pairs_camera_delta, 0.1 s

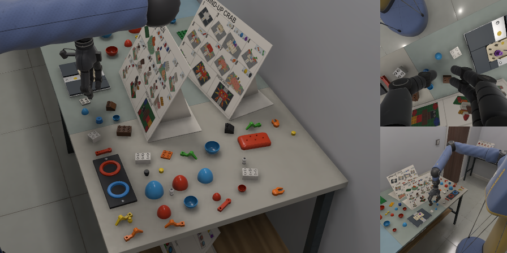R -339 -130 1821, 0 74 67, 10 -67 74, 29, tips 0 -27 176, 15 25 178, -15 25 178. Base. Camera 1999, 1 -75 -66

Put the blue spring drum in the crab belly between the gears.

position x=+10 y=+41 z=-18 rotation rx=-1.0 ry=-0.7 rz=+0.2 grip=-1 thumb thumb_x=+0 thumb_y=+0 thumb_z=+0 index index_x=+0 index_y=+0 index_z=+0 middle middle_x=+0 middle_y=+0 middle_z=+0 | base forward=+0 left=+0 turn_left=+0.0
